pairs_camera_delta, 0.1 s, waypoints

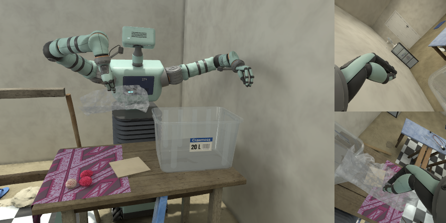R -228 -91 961, 14 68 72, 10 72 -69, 0, tips 13 32 106, 14 43 105, 5 38 53. L 363 -123 1019, 12 96 -26, -26 28 92, 0, tips 11 -37 103, 19 -42 105, 3 -42 105. Camera 1109, 2 -97 -24

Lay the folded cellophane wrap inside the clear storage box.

R: position x=+81 y=-42 z=+10 rotation rx=-0.2 ry=-0.1 rz=-0.1 thumb thumb_x=+1 thumb_y=+13 thumb_z=-4 index index_x=+2 index_y=-11 index_z=-3 middle middle_x=+0 middle_y=+0 middle_z=+0 | L: position x=+0 y=+0 z=+0 rotation rx=+0.1 ry=+0.5 rz=+0.5 grip=+1 thumb thumb_x=+0 thumb_y=-2 thumb_z=-1 index index_x=+0 index_y=+2 index_z=-1 middle middle_x=+0 middle_y=+1 middle_z=-1
